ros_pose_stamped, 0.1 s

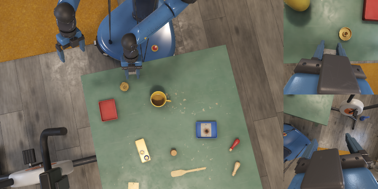R 424 -150 168, 47 8 -88, 78 -50 37, 94. L 404 123 23, 46 19 -87, 39 -92 0, 41. Base. Camera 617 261 1386, -10 -5 -99, -34 94 -1
right_pose: {position: {x: 0.4244, y: -0.1497, z: 0.1685}, orientation: {x: 0.836, y: 0.491, z: 0.229, w: 0.085}}
right_gripper: {position: 0.0940}
left_pose: {position: {x: 0.4043, y: 0.1229, z: 0.0235}, orientation: {x: -0.947, y: -0.192, z: -0.251, w: 0.050}}
left_gripper: {position: 0.0415}
base: {forward: 0.0000, left: 0.0000, turn_left: 0.000}

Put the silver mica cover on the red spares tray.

right_pose: {position: {x: 0.4246, y: -0.1497, z: 0.1683}, orientation: {x: 0.836, y: 0.491, z: 0.229, w: 0.085}}
left_pose: {position: {x: 0.4032, y: 0.1233, z: 0.0152}, orientation: {x: -0.945, y: -0.201, z: -0.251, w: 0.054}}
base: {forward: 0.0001, left: -0.0002, turn_left: 0.000}
